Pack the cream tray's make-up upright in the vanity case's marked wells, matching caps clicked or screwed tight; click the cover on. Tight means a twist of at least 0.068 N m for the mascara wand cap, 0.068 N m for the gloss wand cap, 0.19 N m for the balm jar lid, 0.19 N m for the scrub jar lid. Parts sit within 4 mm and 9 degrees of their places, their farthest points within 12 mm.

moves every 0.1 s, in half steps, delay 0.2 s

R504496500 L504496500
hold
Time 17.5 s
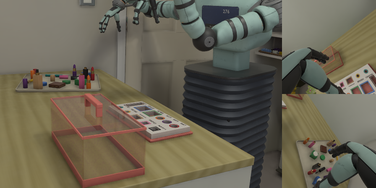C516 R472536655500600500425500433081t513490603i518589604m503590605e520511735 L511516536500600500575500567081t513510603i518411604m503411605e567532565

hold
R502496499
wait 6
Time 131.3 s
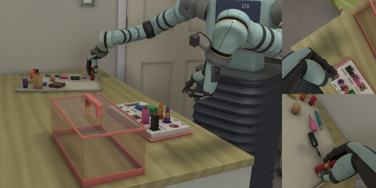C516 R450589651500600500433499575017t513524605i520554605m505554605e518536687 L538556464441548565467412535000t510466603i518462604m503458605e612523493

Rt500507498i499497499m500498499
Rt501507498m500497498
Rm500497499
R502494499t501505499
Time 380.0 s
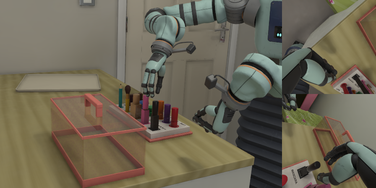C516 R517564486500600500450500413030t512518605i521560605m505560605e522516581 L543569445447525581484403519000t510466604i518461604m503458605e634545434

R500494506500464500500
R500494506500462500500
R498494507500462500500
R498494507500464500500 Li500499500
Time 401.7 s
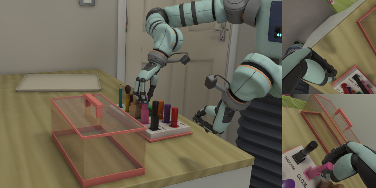C516 R512572495500600500415500448009t507529604i521547604m505553606e523519582 L543569444447525581484403519000t510466604i518461604m503458605e634545434

Rt512514496i498496499m500490496
hold
R503496501500506500500
R503496501500534500500t513514495m499489495
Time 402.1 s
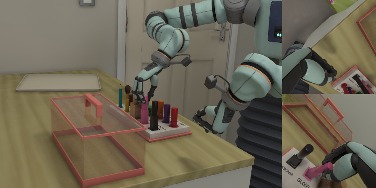C516 R511572495499600500410499455009t507529604i520548605m506553606e523520580 L543569444447525581484403519000t510467604i518462604m503458605e634545434

R503496501500562500500
R503496501500572500500
R504496500500570500500
R504496499503544501500t497508497i500498499m500494498
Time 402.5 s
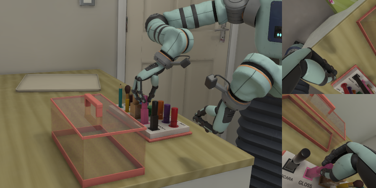C516 R511572495500600500400500492000t518534602i519544604m505549604e522523572 L543569444447525581484403519000t510467604i518462604m503458605e634545434

hold
R505496502500502500500i500495498
R505498502t498506498m500497499
Li501498500
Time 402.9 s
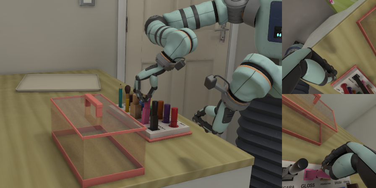C516 R511572495499600500401499512000t516537601i520545604m505546603e522524566 L543569444447525581484403519000t510467604i518462604m503458605e634545434

hold
R505498502500502500500t498500500i499500500m500501500
R505498502500504500500t497489502i501508501m500508501
R504498500500500500500t497482503i500513501m500512502
R504498500500496500500t497480503m500511502
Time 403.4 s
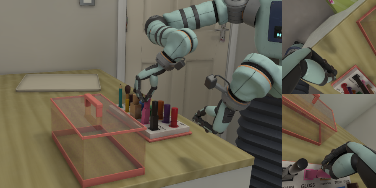C516 R511572495499600500401499513000t516537602i520548605m505548604e522524566 L543569444447525581484403519000t510466604i518462604m503458605e634545434

R505498502500492500500t497482502m500507501
R503496501500482500500t498492501i500503500m500503500 Li500498500
R503498501499452498500t499499500
R503498501501422497500t500502500
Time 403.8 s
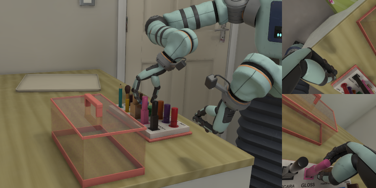C516 R512572495499600500400499506030t513517605i520559605m505559606e522524568 L543568445447525581484403519000t510466604i518462604m503458605e634545434

R503496501500408500500
R503496501498404501500
R502496499500404500500t500501500
R502496499500404500500
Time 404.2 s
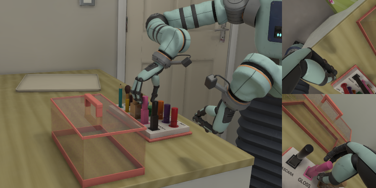C516 R512573495500600501417500444029t513518605i520559605m505560605e523521583 L543568445447525581484403519000t510467604i518462604m503458605e634545434

R502494499497406499500
R502496499499406498500
R500496500499406498500
R500494500497406499500
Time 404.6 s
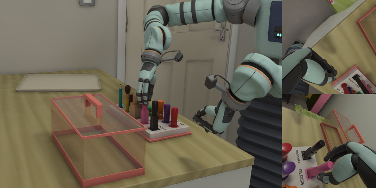C516 R512573495500600502474502403028t513519605i520559605m505560605e524513589 L543569445447525581484403519000t510467604i518462604m503458605e634545434

R502494499497406499500
R504494499500406500500
R504496499500404500500
R504496499499404498500
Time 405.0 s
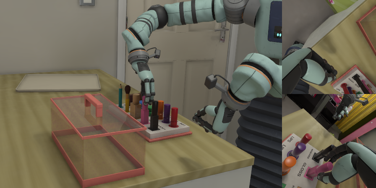C516 R512572496499600501544501410028t513519605i520559605m505560605e522516583 L543569445447525581484403519000t510467604i518462604m503458605e634545434

R504496499500406500500
R504496500501412502500
R504496500503446501500
R503496501503482501500
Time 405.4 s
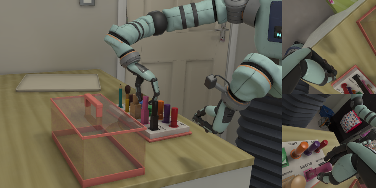C516 R512572495500600499592500461028t513519605i520559605m505560605e521520567 L542569444447525581484403519000t510467604i518462604m503458605e634545434

hold
hold
hold
hold
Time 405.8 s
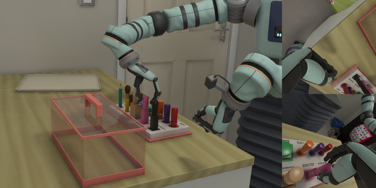C516 R512572495500600500595500468028t513519605i520559605m505560605e521519564 L543568445447525581484403519000t510466604i518462604m503458605e634545434

R504496499500502500500t500506500i500495500m500495500
R504496499500504500500 Li500498500
R503498501500500500500t500506500i500495500m500495500
Rt500505500i500495500m500494500
Rt500505500i500495500m500495500
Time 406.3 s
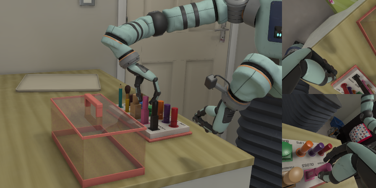C516 R512572495500600500594500467019t513524605i520555605m505556605e521519564 L543569444447525581484403519000t510467604i518461604m503458605e634545434

R504496499501504502500t500505500i500495500m500494500
R504496499501506502500t500500499i500494500m500500499
R503496501500512500500t500505498i499498499m500497498
R503496501500546500500t501512496i499497498m500495497
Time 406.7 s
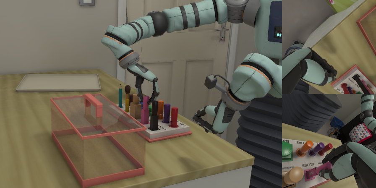C516 R512572495499600500594501466013t513526605i521551606m505552606e521519565 L543569444447525581484403519000t510467604i518461604m503458605e634545434

R503496501500584500500t502517495i498496498m500493497
R503496501498602501500t502517495i499494498m499492497e509484583
R503496501498606501500t503517495m499491497
R503498501498606501500t506516495m499490496
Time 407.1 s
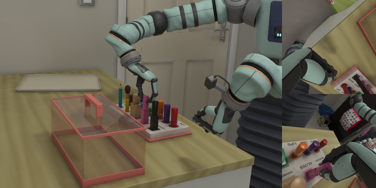C516 R512572495500600501570501429011t511528604i520549605m506552605e522518578 L542569444447525581484403519000t510467604i518461604m503458605e634545434

R502498499498598501500t509515495m499489495 Li501498500
R502496499498560501500
R502496499498520501500t513515495i499498499m499488495
R502496499
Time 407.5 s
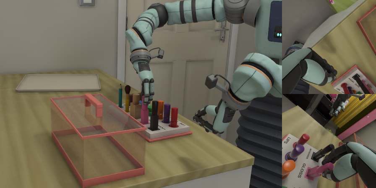C516 R512572495500600501505501400008t505529604i520546604m506553606e523511588 L543568445447525581484403519000t510466604i518462604m503458605e634545434

R502494499500502500500t515516495
hold
hold
R502496499500466500500m498487494
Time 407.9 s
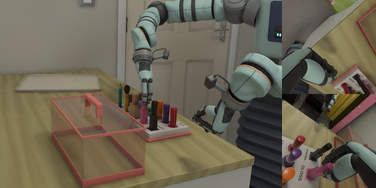C516 R512572495500600500501500400008t505529604i520546604m506553606e523511588 L542569445447525581484403519000t510466604i518462604m503458605e634545434

R502496499500436500500
R504496499498454501500 Li500498500
R506496498500484500500
R506494500500498500500
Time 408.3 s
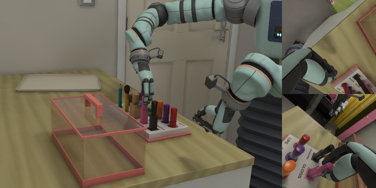C516 R511572495500600500529500404009t509528604i520548604m505553606e522514585 L543569445447525581484403519000t510466604i518462604m503458605e634545434

R504496500500500500500
R504496499
hold
Rt509512496m500492497
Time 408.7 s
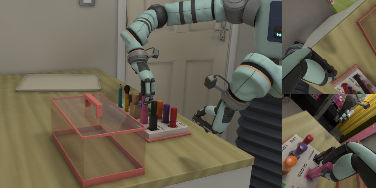C516 R512572495500600500533500405009t509528604i520548604m505552606e522514585 L543568445447525581484403519000t510467604i518462604m503458605e634545434

R504496499500498500500t503504499i499499500m500497499
Rt500499500i500501500m500501500
R503496501t500499500i500501500
R503496501500504500500t501499500i500502500m500502500
